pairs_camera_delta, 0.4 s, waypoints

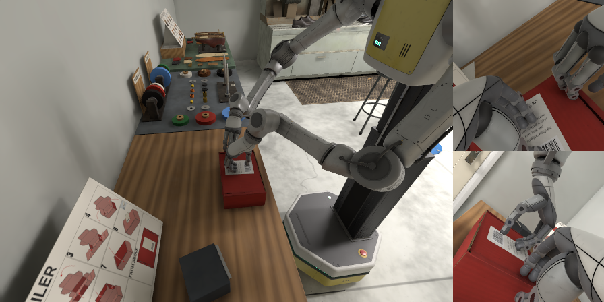R 26 -6 974, -15 96 23, -16 21 -97, 24, tips 15 31 134, 25 70 135, 7 71 135, -12 71 132. L 55 52 883, 19 69 70, 98 -21 -6, 32, tips 14 -25 134, 24 -73 135, 6 -73 135, -11 -77 132. Base. Camera 715, -2 -76 -65

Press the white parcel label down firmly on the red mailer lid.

R: position x=+0 y=+3 z=+2 rotation rx=+0.4 ry=+0.1 rz=-0.1 grip=-1 thumb thumb_x=-1 thumb_y=+0 thumb_z=+0 index index_x=+1 index_y=+0 index_z=+1 middle middle_x=+0 middle_y=-2 middle_z=+0 ring ring_x=+0 ring_y=+0 ring_z=+0 | L: position x=-11 y=-15 z=+21 rotation rx=+0.1 ry=-0.1 rz=+0.0 grip=+8 thumb thumb_x=+0 thumb_y=+0 thumb_z=+0 index index_x=+1 index_y=-8 index_z=+1 middle middle_x=+1 middle_y=-8 middle_z=+2 ring ring_x=+0 ring_y=+0 ring_z=+0 | base forward=+0 left=+0 turn_left=+0.0
